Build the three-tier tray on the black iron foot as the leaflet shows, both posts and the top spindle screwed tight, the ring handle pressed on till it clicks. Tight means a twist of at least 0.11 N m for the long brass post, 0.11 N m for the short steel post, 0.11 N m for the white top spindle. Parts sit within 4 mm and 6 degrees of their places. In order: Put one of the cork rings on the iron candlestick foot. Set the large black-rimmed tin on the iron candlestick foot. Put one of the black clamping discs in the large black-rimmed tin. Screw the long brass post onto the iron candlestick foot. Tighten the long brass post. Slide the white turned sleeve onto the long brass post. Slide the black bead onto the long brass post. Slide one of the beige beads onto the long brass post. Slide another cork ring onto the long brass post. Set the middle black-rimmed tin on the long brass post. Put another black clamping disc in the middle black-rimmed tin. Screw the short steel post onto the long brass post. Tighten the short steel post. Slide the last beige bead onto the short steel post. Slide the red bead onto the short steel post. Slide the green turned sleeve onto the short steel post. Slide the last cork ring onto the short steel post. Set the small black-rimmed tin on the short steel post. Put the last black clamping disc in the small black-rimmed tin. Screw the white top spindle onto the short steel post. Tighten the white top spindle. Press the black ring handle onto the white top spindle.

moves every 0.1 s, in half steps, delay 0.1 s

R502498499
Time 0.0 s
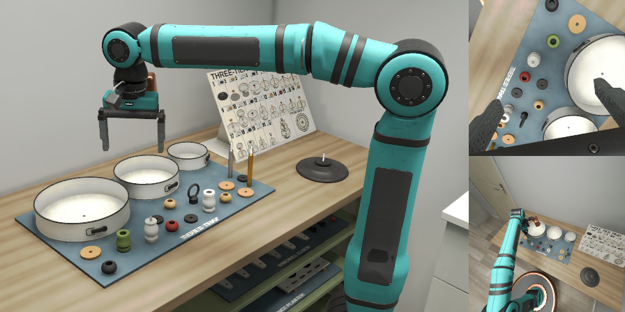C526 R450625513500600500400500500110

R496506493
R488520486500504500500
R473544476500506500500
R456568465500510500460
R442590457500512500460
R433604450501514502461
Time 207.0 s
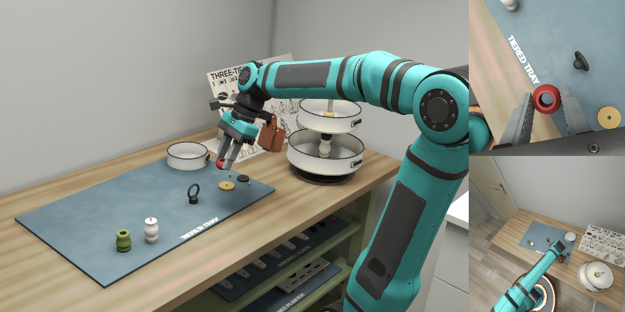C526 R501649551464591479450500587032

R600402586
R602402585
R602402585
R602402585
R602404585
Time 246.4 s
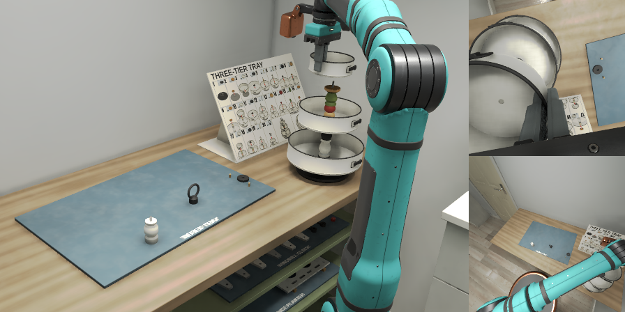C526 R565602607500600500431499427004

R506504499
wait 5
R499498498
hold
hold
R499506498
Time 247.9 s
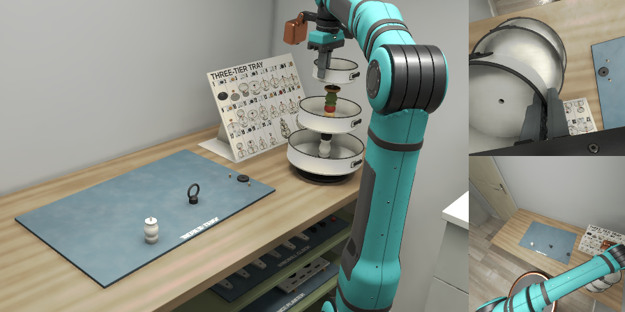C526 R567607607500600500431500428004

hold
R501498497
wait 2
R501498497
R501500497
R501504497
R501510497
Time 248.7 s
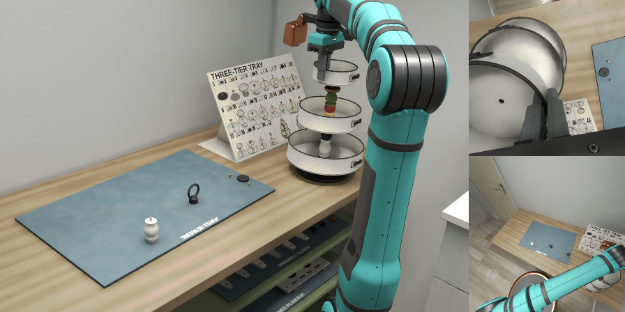C526 R567608607500600500431500428004

R501518497
R501524497
R501524497
R499522498
hold
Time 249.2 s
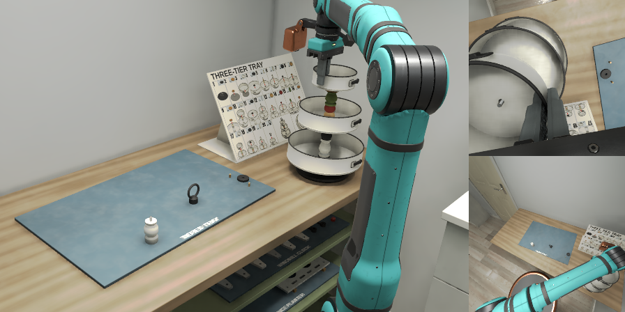C526 R567612607500600500431500428004

hold
R501500497
hold
hold
hold
R501498497500500500516
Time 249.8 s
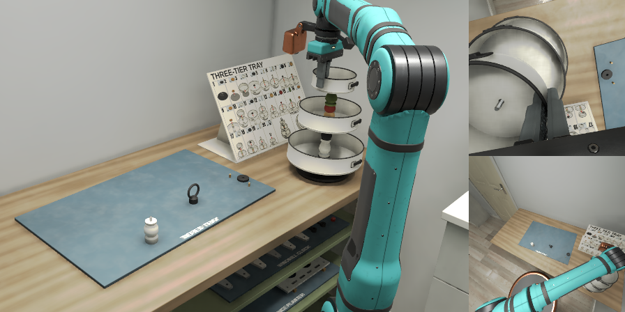C526 R567614607500600500431500428004

hold
hold
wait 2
R499482498
R499462498
R494434497
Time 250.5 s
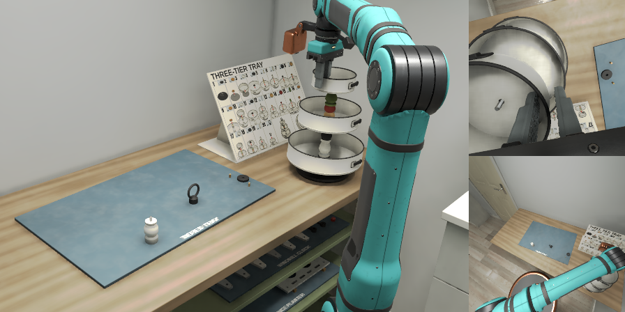C526 R567613607500600500431500428020

R488414495
R467414491
R446430484
R429466480
R424506478500502500527
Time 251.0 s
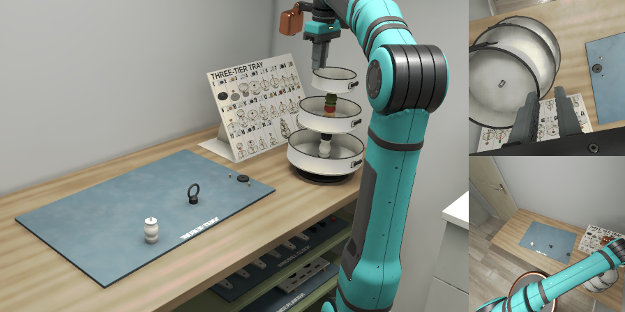C526 R562599606500600500431500428020

R425550480
R427588479
R427612479
R428626478
R427632479
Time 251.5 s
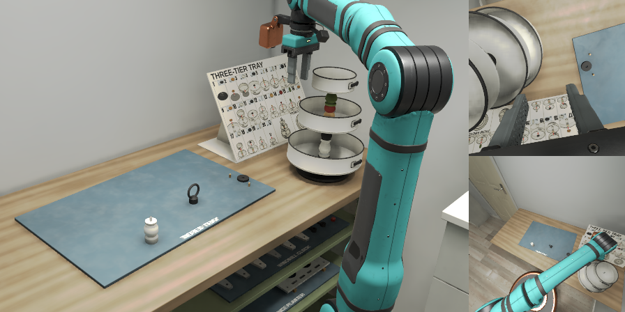C526 R548611602501600500430500429047

R428634478
R427636479
R426636477
R427636479
R427634479
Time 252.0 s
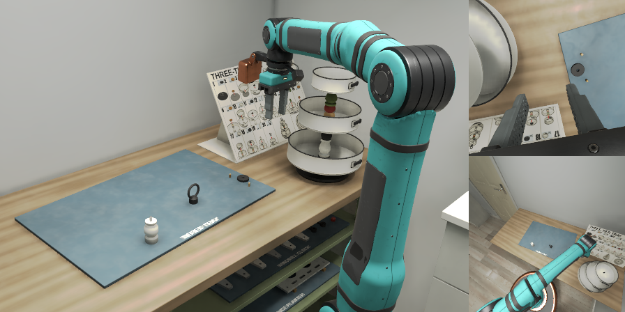C526 R534637599501600500430500429047

R428634478
R428634478
R434624479
R439610481501502502500
R453586485
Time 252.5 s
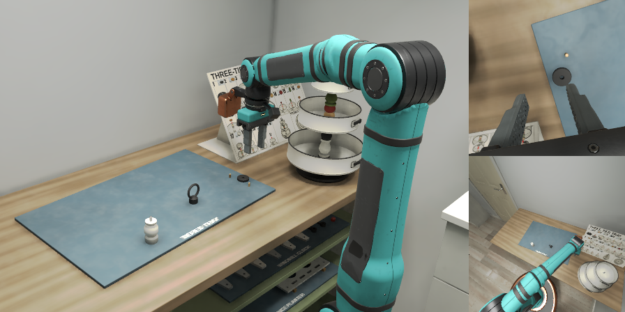C526 R521662595501600500430500429047

R466564489
R480538493
hold
hold
hold
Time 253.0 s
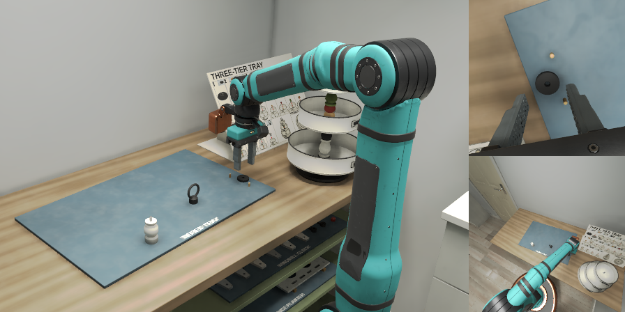C526 R515673594500600500429500429047

hold
R501508497
R501520497
R501538497
R500548500
R502550499
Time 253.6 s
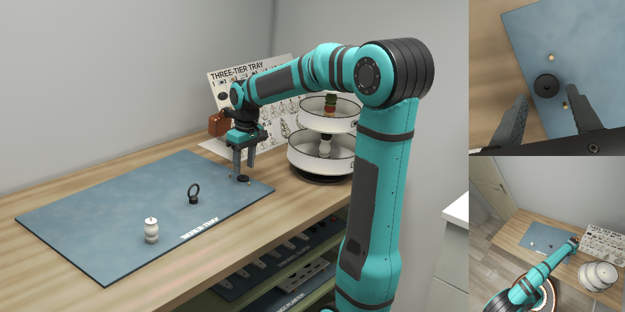C526 R515677594500600500429500429047

R501542497
R501526497500500500500
R501514497
hold
R502500499
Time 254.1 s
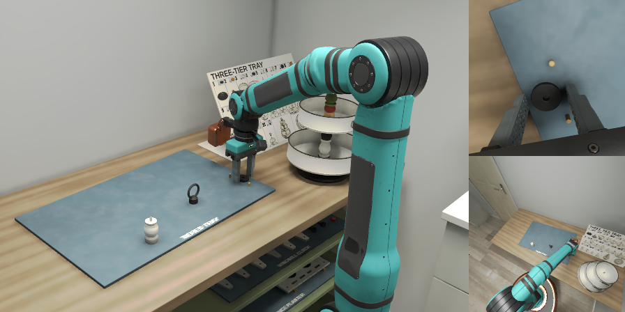C526 R515683594500600500429500429047

hold
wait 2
R502498499500500500460
R502498499500500500460
R502498499500500500460
R501498497500500500490
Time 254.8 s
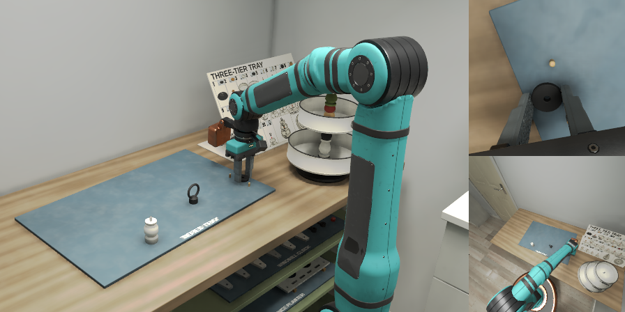C526 R515684594500600500429500429034

R502494499500500500490
R506478499500500500490
R514456504
R525426509500498500500
R538398515
R548376521
R556362524500498500500
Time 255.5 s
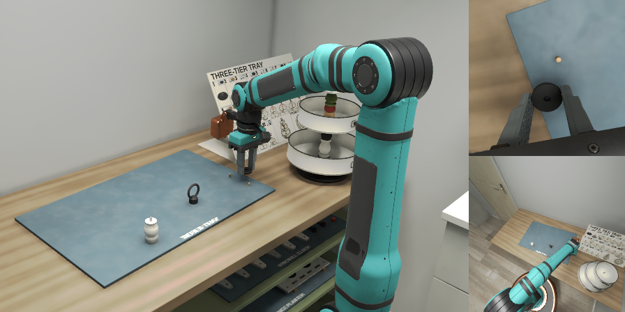C526 R517675595500600500430500429034

R559358524
R560354526500498500500
R562354525
R560354526500496500500
R562354525
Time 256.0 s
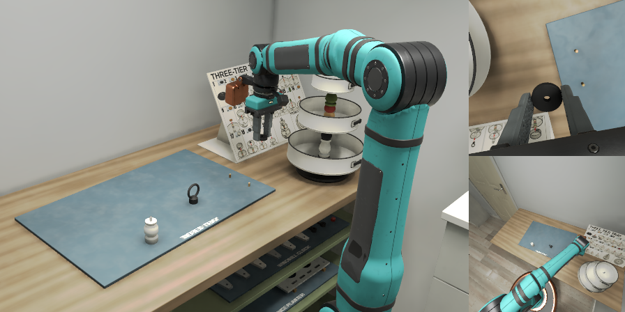C526 R528649600500600500431500428034

R562354525
R562354525
R562356525499498498500
R560356526
R560358526501496497500
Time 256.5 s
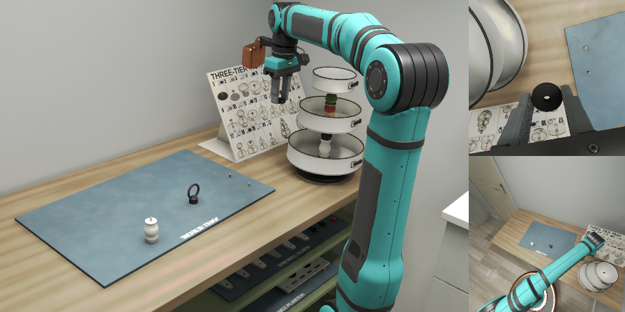C526 R539622605499600500432499427034

R558372523
R559390524
R571422529500496500500
R588452538
R608478546500496500500
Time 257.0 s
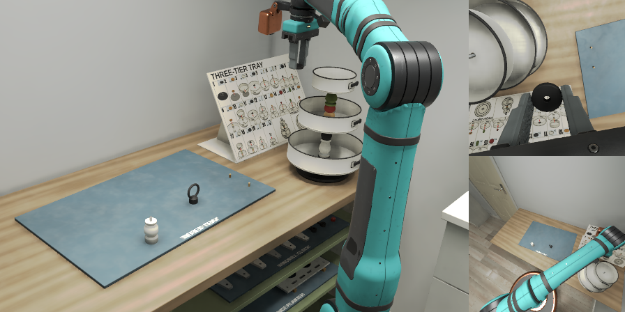C526 R551599610500600500433500426034

R617496550500496500500
R608518546499496498500
R588534538499496498500
R559544524
R536542515
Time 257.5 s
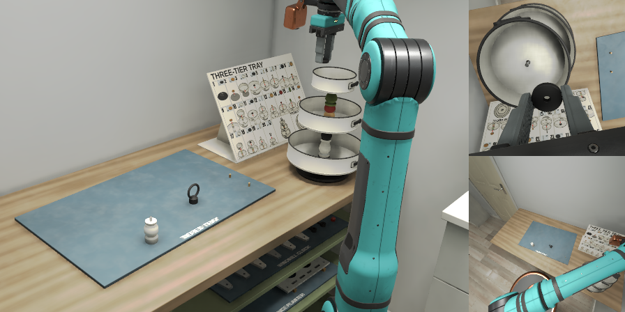C526 R570599618499600499435499424034

R519530505
hold
hold
hold
hold
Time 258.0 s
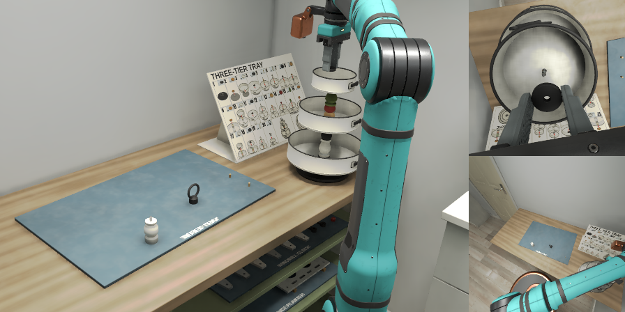C526 R575605620500600499436500423034

R510508490
R518520483
R522530478
R520534482
R512532489
R505530493
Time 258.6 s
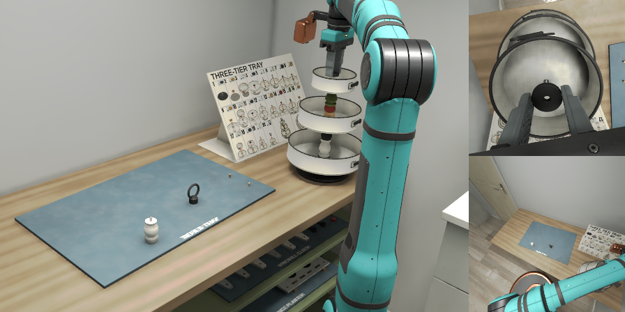C526 R577609618500600499436500423034

R503532496
R501532497
R501526497
hold
hold
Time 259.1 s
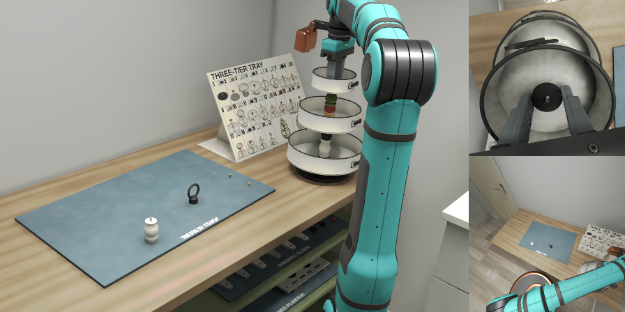C526 R578615618500600499436500423034

R499500498
hold
hold
R499498498500500500512
hold
hold
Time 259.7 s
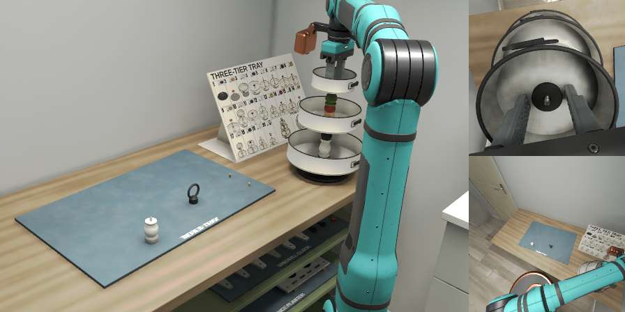C526 R578616618500600499436500423046

hold
R501488497
R498468496
R496440493502498499500
R489412488
R479402479500496500500
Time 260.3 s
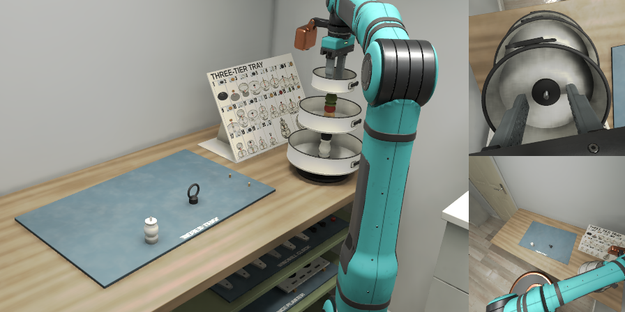C526 R578611617500600500436500423046

R469410469500496500500
R452432454500492500500
R428458432500490500500
R406478413500486500500
R393494402500484500500
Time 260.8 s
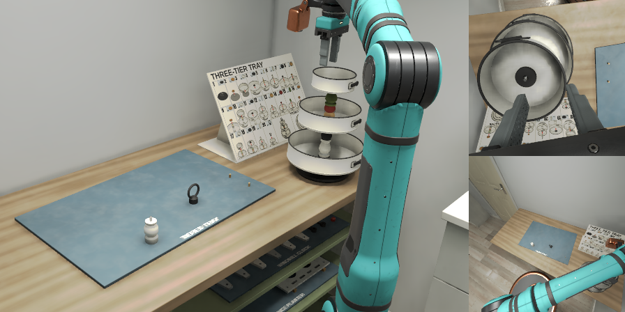C526 R570598610501600500439500420046

R388512397500484500500
R390530396499484503500
R391548398499484503500
R394560399499484503500
R393566402499484503500
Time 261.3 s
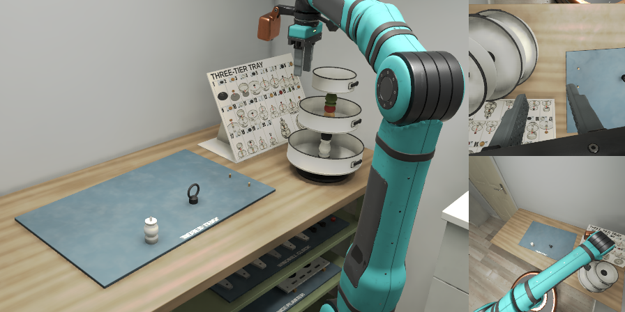C526 R549602592501600500448500415046

R395570401501484502500
R393570402501484502500
R394570399500484500500
R392570400498484501500
R392570400498484501500
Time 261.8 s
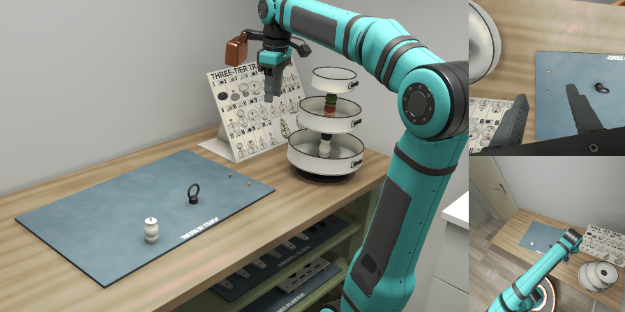C526 R529615574501600501457501410046

R393570402499484503500
R393570402499484503500
R395570401499484503500
R394570399499484503500
R394570399499484503500
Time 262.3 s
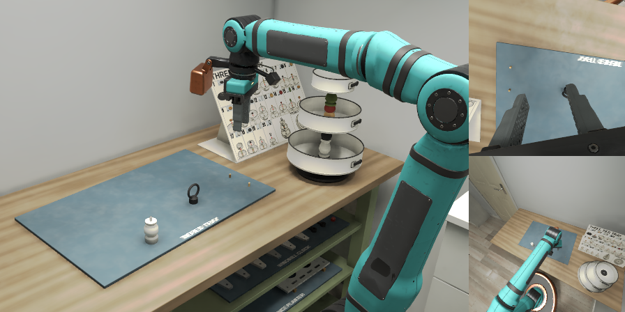C526 R508628556501600500467501406046

R394570399499484503500
R392568400499484503500
R392570400498486501500
R392570400498486501500
R392570400498484501500
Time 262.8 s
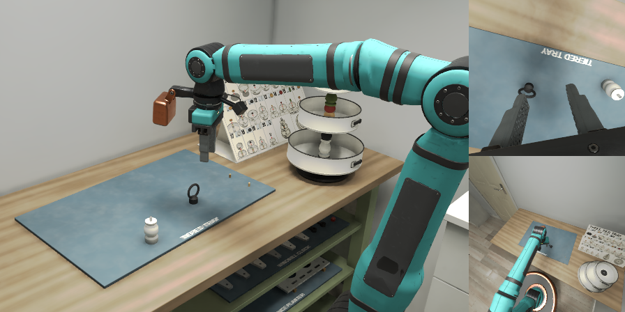C526 R488641538501600501477501403046

R393570402498484501500
R393568402499484503500
R399568405499486503500
R409562413499486503500
R426552429498488501500
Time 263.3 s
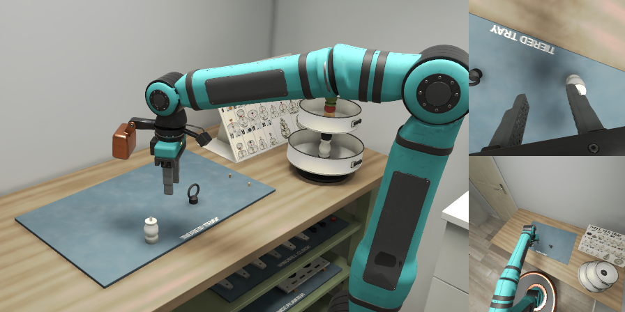C526 R468654520501600501487501401046

R443540447
R465528465
R479516479
hold
hold
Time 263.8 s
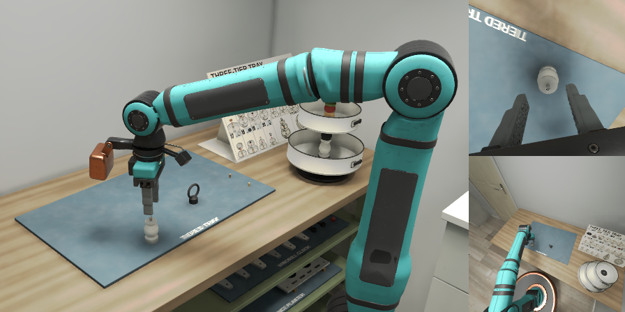C526 R459661512501600500491500400046

hold
hold
R502512499
R502528499
R502552499
R502572499
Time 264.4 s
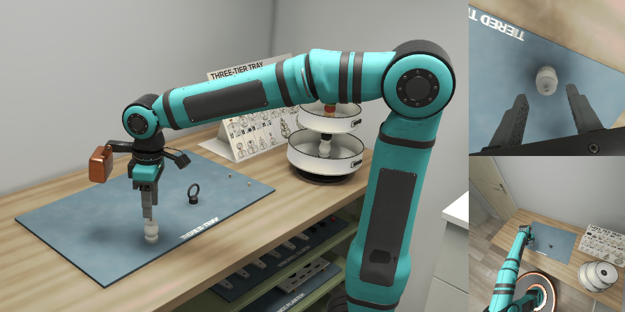C526 R459663512501600500491500400046

R504584498
R504590498
R503578496
R501562497
R501538497
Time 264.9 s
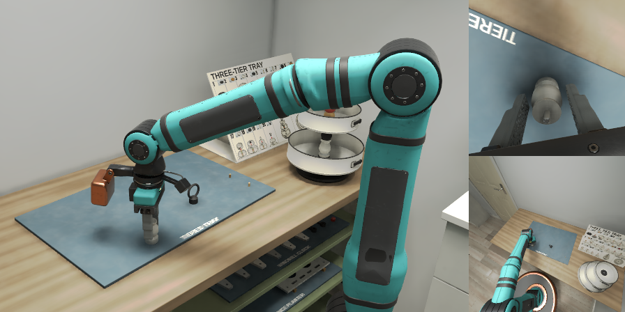C526 R459679511501600500491500400046

R502518499
hold
hold
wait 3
R502498499501498502460
R502498499501498502460
